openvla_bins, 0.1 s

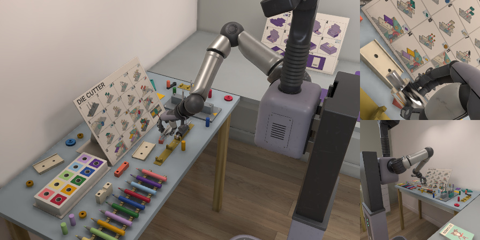R -51 45 1489, -5 73 68, -88 -35 31, 23, tips 13 21 104, 20 57 105, 5 57 105, -8 35 47. Base. Camera 1007, 0 -81 -59

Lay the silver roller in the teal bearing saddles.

135 112 139 128 128 128 27 128 128 128 128 128 128 128 128 128 128 128 128 128 128 128
